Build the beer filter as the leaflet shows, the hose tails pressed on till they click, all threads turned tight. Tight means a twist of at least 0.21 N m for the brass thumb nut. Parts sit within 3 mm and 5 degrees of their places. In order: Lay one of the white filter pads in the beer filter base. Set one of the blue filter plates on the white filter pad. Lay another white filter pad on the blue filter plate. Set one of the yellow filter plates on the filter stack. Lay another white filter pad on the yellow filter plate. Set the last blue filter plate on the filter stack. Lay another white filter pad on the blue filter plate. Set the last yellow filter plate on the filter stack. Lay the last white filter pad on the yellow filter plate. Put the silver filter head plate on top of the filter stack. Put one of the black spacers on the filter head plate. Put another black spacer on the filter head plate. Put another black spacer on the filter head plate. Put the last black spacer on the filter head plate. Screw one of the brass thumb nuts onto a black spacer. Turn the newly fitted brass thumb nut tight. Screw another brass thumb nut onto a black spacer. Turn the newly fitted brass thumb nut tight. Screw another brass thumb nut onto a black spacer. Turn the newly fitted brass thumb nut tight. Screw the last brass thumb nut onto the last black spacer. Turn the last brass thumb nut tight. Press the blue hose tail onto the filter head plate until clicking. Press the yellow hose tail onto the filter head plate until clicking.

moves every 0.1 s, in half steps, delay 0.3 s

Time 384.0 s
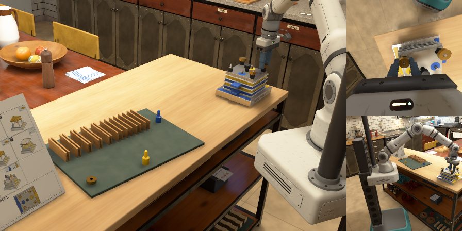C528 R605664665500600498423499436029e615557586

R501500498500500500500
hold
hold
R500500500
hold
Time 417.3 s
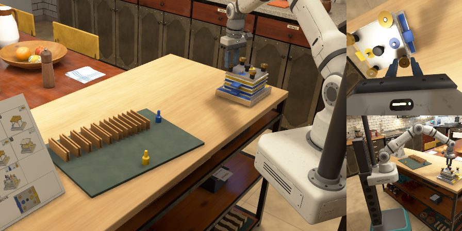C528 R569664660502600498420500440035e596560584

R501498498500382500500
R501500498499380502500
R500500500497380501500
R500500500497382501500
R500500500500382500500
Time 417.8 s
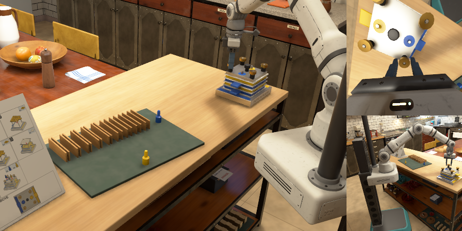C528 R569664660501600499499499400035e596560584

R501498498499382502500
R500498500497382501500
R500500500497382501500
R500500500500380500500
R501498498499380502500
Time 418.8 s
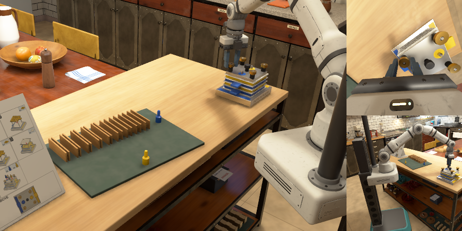C528 R569664661501600498589500546035e596560584

R500500500497382501500
R500500500497382501500
R501498498500380500500
R501500498500380500500
R500500500499382502500
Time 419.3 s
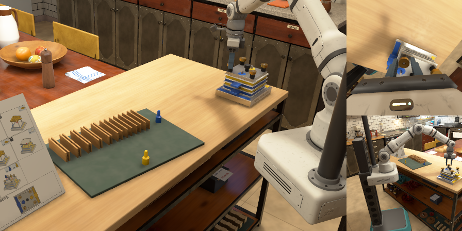C528 R569664661501600498506502600035e596560584

R500500500497382501500
R500500500499382502500
R500498500499388502500
R500498500500428500500
R500500500500470500500
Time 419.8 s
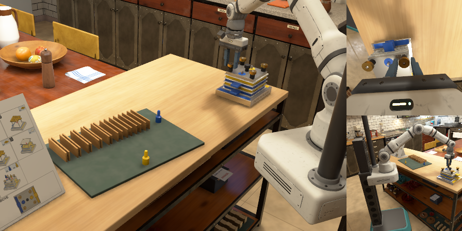C528 R569664660502600498418502556035e596560584

hold
R501498498500500500465
hold
hold
R500500500
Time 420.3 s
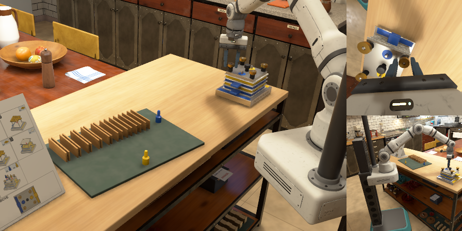C528 R569664660501600498401502517035e596560584

hold
hold
R500500500500506500500
R500500500500544500500
R500500500500584500500
R500500500501608498500
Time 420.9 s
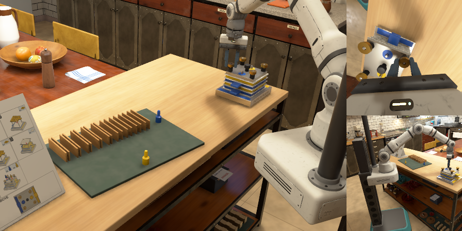C528 R569664660501600499402502517029e596560584

R500500500501612498500
R500500500501614498500
R500500500501612498500
R500500500501612498500
R500500500501612498500
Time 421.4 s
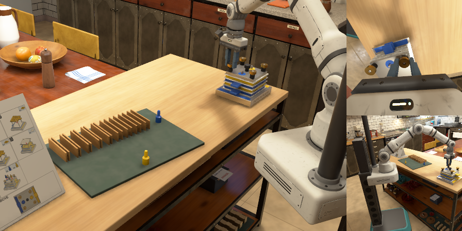C528 R569664660501600498441502581029e596560584

R500500500501614498500
R500500500501614498500
R500500500504614498500
R500500500504612498500
R500500500503612499500
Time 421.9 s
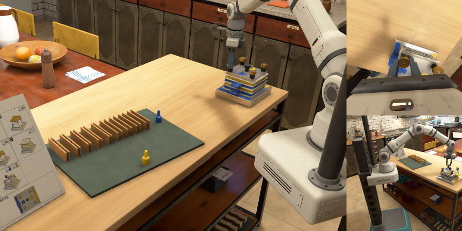C528 R569664660501600498535502594029e596560584

R500500500501614498500
R500500500501614498500
R500500500501614498500
R500498500504612498500
R500498500502612497500
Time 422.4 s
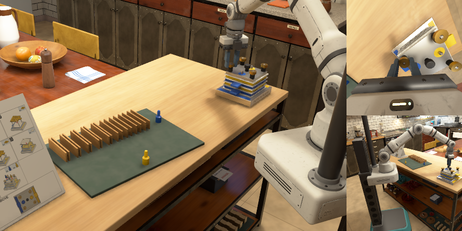C528 R569664660501600498597499523029e596560584

R500498500502612497500
R500498500501614498500
R500498500501614498500
R500498500501614498500
R500498500501614498500
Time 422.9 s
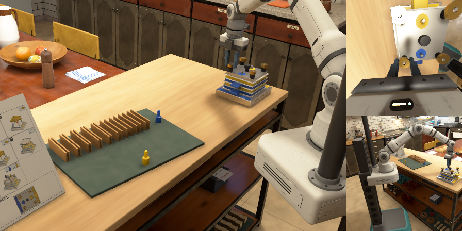C528 R569664660501600499574498432029e596560584

R500498500501612498500
R500498500501612498500
R500498500503612499500
R500498500503614499500
R500498500503606499510
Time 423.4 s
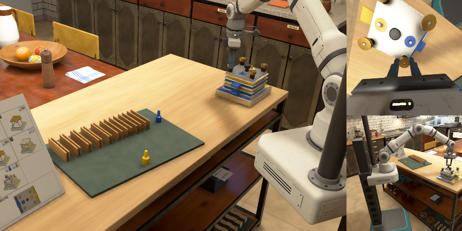C528 R569664660501600498485498401029e596560584

R500498500501570498506
R500498500501530498500
hold
hold
hold
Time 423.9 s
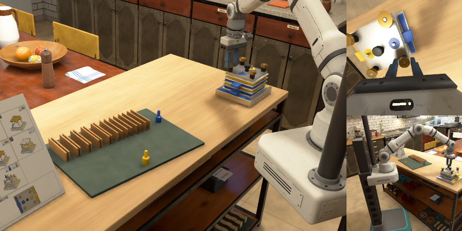C528 R569664660501600498418500442034e596560584

R500500500500484500500
R500502500500464500500
R500502500500430500500
R501500498499400502500
R501498498499384502500
R500500500499382502500
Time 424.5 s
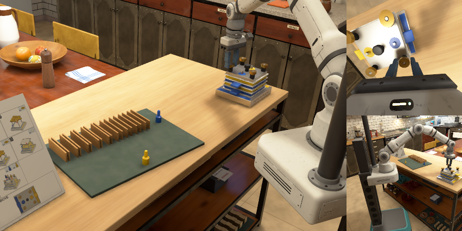C528 R569664661502600498425500434034e596560584

R500500500497382501500
R500500500497382501500
R500500500499382502500
R500500500499382502500
R500498500500382500500
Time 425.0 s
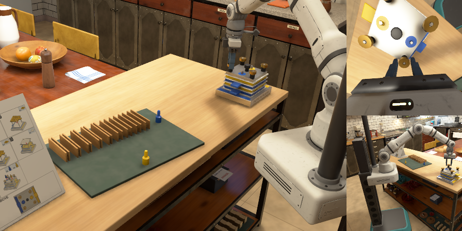C528 R569664660501600498509498400034e596560584

R500498500500380500500
R501498498497380501500
R501500498497382501500
R500500500497382501500
R500500500499382502500
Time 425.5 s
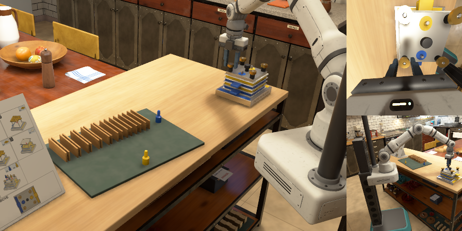C528 R569664661501600499585498447034e596560584

R500500500499382502500
R500500500500382500500
R500498500500380500500
R500498500499380502500
R501500498497382501500
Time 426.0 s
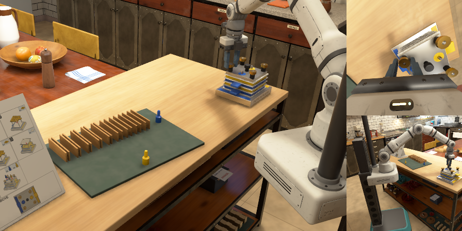C528 R569664660501600498584500555034e596560584

R501500498498382499500
R500500500500382500500
R500498500499382502500
R502500501499382502500
R500500500497380501500
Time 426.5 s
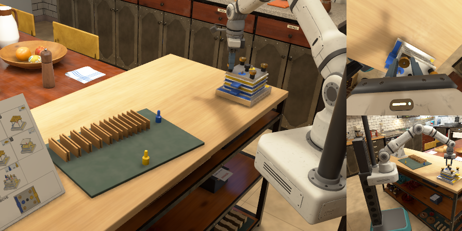C528 R569664660502600498496502600034e596560584

R500500500497380501500
R500498500499390502500
R500498500500428500500
R501498498500470500500
R500500500500494500500
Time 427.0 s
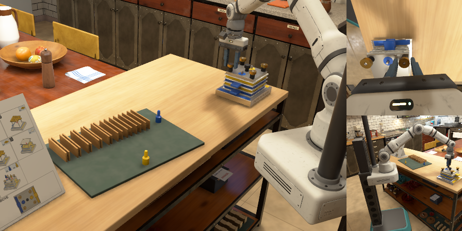C528 R569664660502600498412502547034e596561584

R500500500500500500465
hold
hold
hold
hold
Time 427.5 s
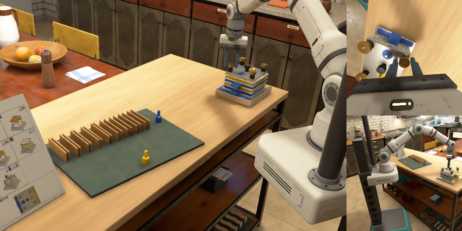C528 R569664661502600498401502517034e596560584

hold
R500500500500508500500
R500500500502544501500
R500500500502584501500
R500500500503608499500
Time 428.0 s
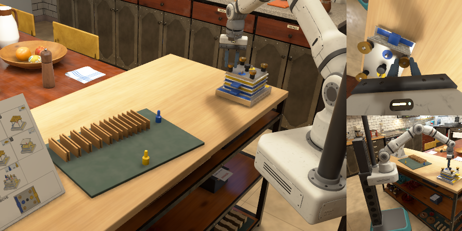C528 R569664660502600498401502517028e596560584

R500500500501612498500
R500500500501612498500
R500500500501612498500
R500500500501614498500
R500500500501614498500
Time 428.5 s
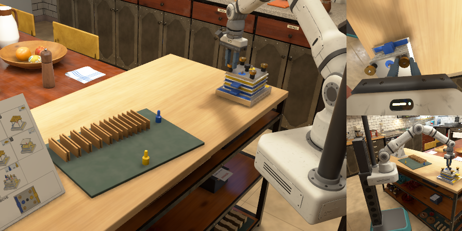C528 R569664660501600499441502581028e596560584

R500500500502614501500
R500500500503612499500
R500498500503612499500
R500498500501612498500
R500498500503614499500
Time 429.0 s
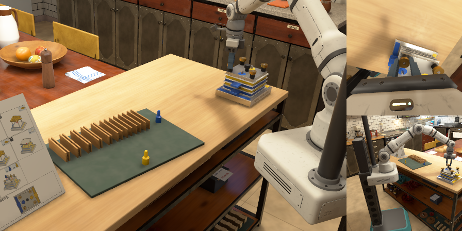C528 R569664660502600498525501597028e596560584

R500498500503614499500
R500498500503614499500
R500498500501612498500
R500498500501612498500
R500498500502614497500
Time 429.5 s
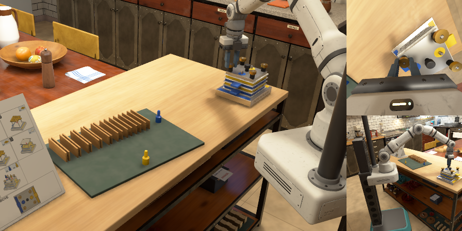C528 R569664660501600498597499523027e596560584

R500498500502614497500
R500498500502614497500
R500498500501612498500
R500498500501612498500
R500498500501614498500
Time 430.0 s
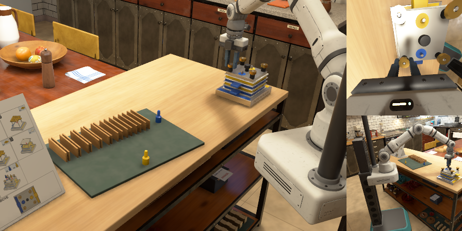C528 R569664660501600498573498432027e596560584

R500498500502614497500
R500498500502612497500
R500498500501612498500
R500498500503614499500
R500498500503606499510
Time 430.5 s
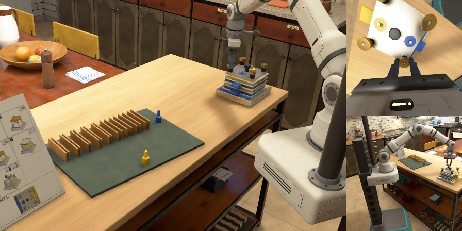C528 R569664660501600498484498401027e596560584

R500498500501570498508
hold
R501500498501506498500
hold
hold
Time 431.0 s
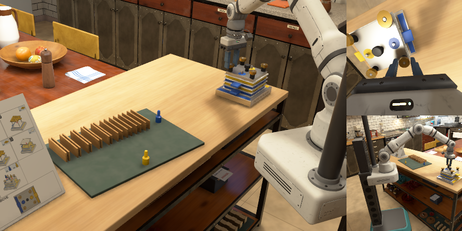C528 R569664660501600498418499442037e596560584

hold
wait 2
R500500500500484500500
R500500500500464500500
R500500500500430500500
R500500500499402502500
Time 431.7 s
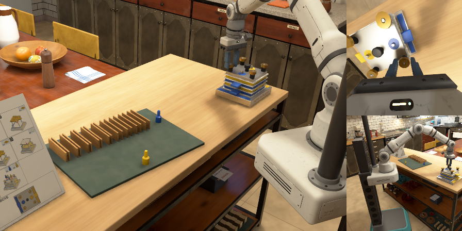C528 R569664660501600498418500443035e596560584

R500500500497384501500
R500500500497382501500
R500500500499382502500
R500500500499382502500
R501498498499380502500
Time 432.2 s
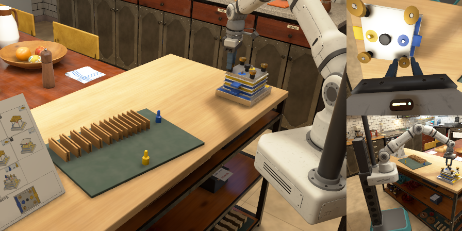C528 R569664660501600498469499405035e596560584

R500500500500380500500
R500498500500382500500
R500500500497382501500
R500500500497382501500
R500500500497382501500
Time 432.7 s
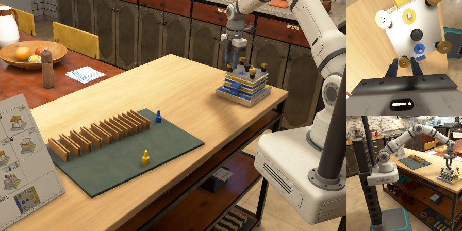C528 R569664660501600498557498418035e596560584

R501498498499382502500
R501498498499380502500
R500500500500380500500
R500500500500382500500
R500500500498382499500
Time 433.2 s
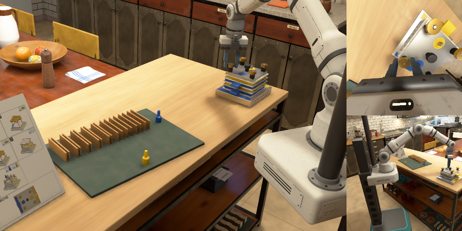C528 R569664661501600498600499507035e596560584

R501498498497382501500
R500500500497382501500
R500500500499382502500
R500500500499382502500
R500498500499380502500
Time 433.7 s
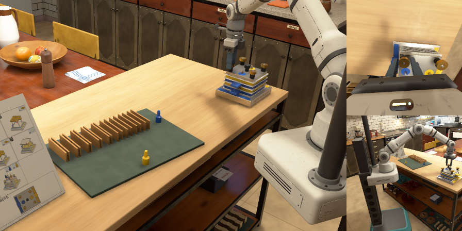C528 R569664660502600498536501593035e596560584

R500498500500380500500
R500500500500382500500
R501500498499382502500
R501500498497390501500
R500498500500428500500
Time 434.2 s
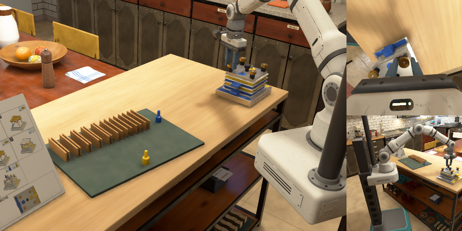C528 R569664661501600499438502579035e596560584

R500498500500470500500
R500498500500494500500
R502500501500500500465
R500500500500500500500
hold
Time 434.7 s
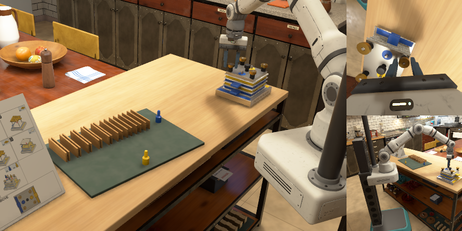C528 R569664660502600499402502517035e596560584

hold
hold
hold
R500500500500508500500
R500500500500544500500
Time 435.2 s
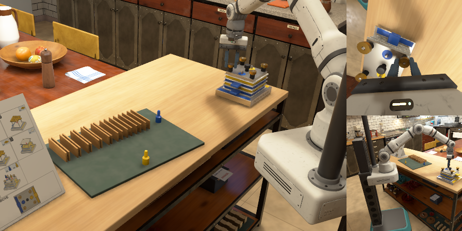C528 R569664660502600499401502517028e596560584

R500500500500586500500
R500500500501610498500
R500500500503616499500
R500500500503616499500
R500500500501616498500
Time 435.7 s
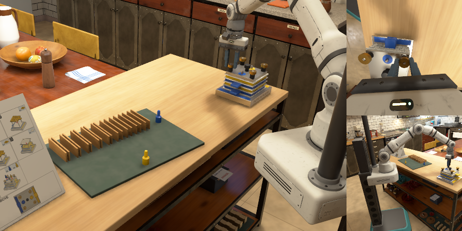C528 R569664660501600498415502553028e596561584

R500500500501614498500
R500500500501616498500
R500500500501616498500
R500500500502616497500
R500500500502614497500
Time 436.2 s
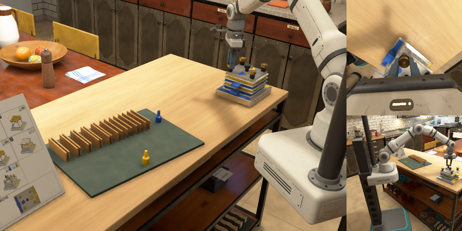C528 R569664660501600498489502599027e596561584

R500500500504616498500
R500498500504616498500
R500498500504616498500
R500498500501616498500
R500498500502616497500
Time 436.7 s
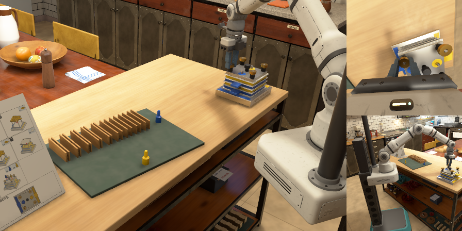C528 R569665660501600498578501563027e596561584

R500498500502614497500
R500498500502614497500
R500498500501616498500
R500498500501610498500
R500498500501572498500
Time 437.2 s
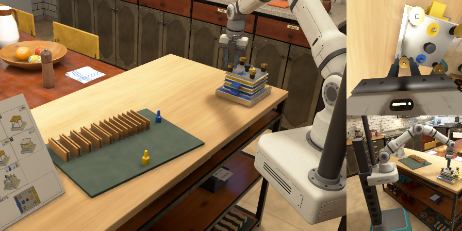C528 R569665660501600498591499459027e596560584

hold
hold
hold
R500498500501522498500
R500498500501544498500
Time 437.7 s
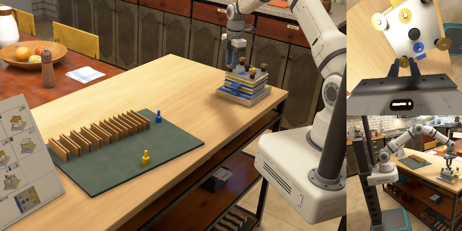C528 R569665660501600498550498414027e596560584

R500498500501558498500
R500498500501558498500
R500498500501558498500
R500498500501554498500
R500498500501536498500
